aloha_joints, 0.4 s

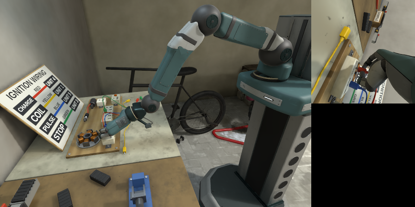R joints 5 61 89 -37 -69, 784 -87 883, 60 -62 -51, 72 69 2, 2, tips 16 35 106, 18 59 108, 6 45 63. Torso joints 673. Base. Camera 727 556 1327, -24 -85 -47, -96 29 -5
[0.084, 1.066, 1.555, -0.650, -1.211, 0.02, 0.016, 0.035, 0.106, 0.018, 0.059, 0.108, 0.006, 0.045, 0.063, 0.673, 0.000, 0.000, 0.000]

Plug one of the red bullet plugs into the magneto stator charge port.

[0.084, 1.101, 1.539, -0.670, -1.206, 0.00, 0.019, 0.052, 0.096, 0.022, 0.041, 0.097, 0.006, 0.045, 0.063, 0.672, 0.000, 0.000, 0.000]
